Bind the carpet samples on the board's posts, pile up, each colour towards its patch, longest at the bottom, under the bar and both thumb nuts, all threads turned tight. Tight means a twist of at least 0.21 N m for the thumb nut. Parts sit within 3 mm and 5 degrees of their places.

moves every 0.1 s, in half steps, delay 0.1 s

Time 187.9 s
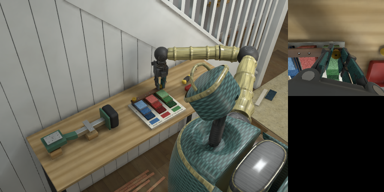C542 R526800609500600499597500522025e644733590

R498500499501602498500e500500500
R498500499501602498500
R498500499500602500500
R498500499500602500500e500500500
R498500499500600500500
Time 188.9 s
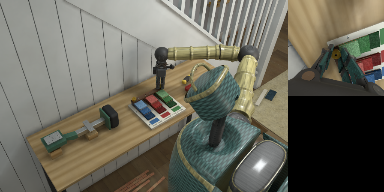C542 R526800609500600500490500401025e644732589

R498500499500602500500
R498500499500602500500
R498500499500602500500e500500500
R498500499500602500500
R498500499500602500500
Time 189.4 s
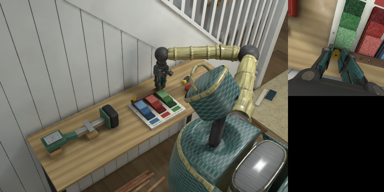C542 R526800609499600500413499451025e644731589

R498500499500602500500e497498500
R498500499500602500500
R498500499500602500500e500498500
R498500499500602500500
R498500499500602500500e496502502
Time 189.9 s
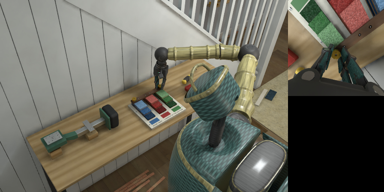C542 R526800608500600500409499543025e644730589

R498500499500588500500
R498500499500550500500
R500500500500516500500
hold
hold
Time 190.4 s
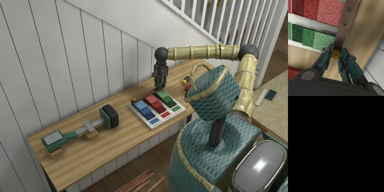C542 R526800608500600500442499581025e644730589

R498500499500500500511
hold
hold
hold
R500498500500488500500
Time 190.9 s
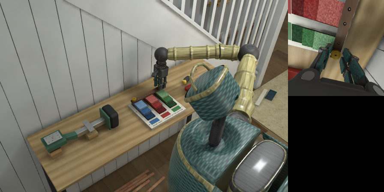C542 R526801609500600500442500581036e644730589

R500498500500450500500
R498500499500416500500e500504500
R498500499500400500500
R498498499500398500500
R498498499500398500500e499506502
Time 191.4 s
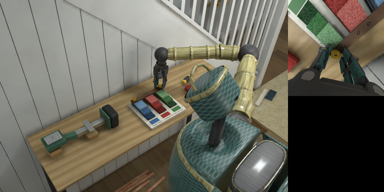C542 R526801609499600500405499532036e644731589

R500498497500398500500
R501500498500398500500
R500498500500398500500e503504500
R498500499500400500500
R498500499500400500500
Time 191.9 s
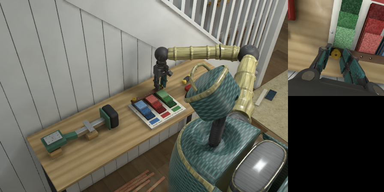C542 R526800609499600499419499441036e644731589

R498498499500398500500e499504502
R500498497500398500500
R501500498502398501500
R500500500502398501500e500504500
R500498500500398500500
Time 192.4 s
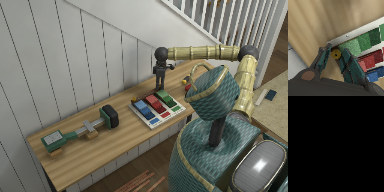C542 R526800609499600500501500400036e644732589

R498500499500398500500
R498498499500398500500e499506502
R500500497501400498500
R501500498500400500500
R498498499500398500500
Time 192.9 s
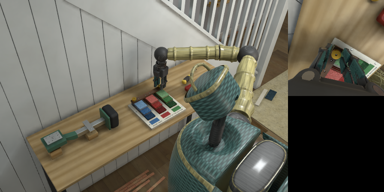C542 R526801609500600500582499443036e644733589

R498498499500398500500e499508502
R498498499500398500500
R500500500500398500500
R500498500500398500500
R500498497500398500500e503506500
